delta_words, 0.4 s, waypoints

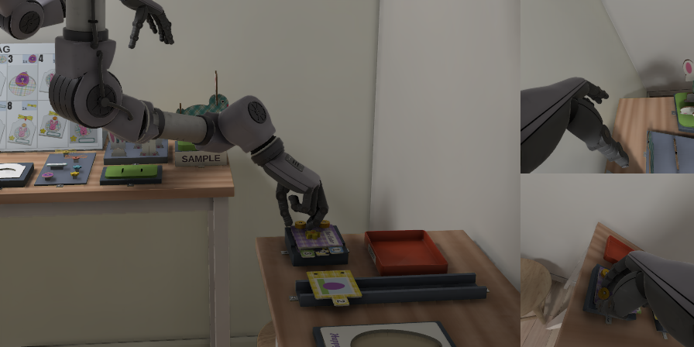R 75 559 1438, -1 100 1, 99 2 -17, 25, tips 15 27 125, 22 67 125, 5 67 125, -11 40 66, -27 37 59. L -287 327 2130, 0 100 0, -73 0 -68, 96, tips 15 12 123, 26 -105 124, 5 -106 125, -16 -106 122, -40 -102 103. Base. Camera 609, 0 31 95, 100 0 0

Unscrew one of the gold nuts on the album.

R right 2 up 1 away 1 tipnear 1 cw 47 close 13t500508500i500493500m500494500r500500500l500500499 L right 0 B500500500
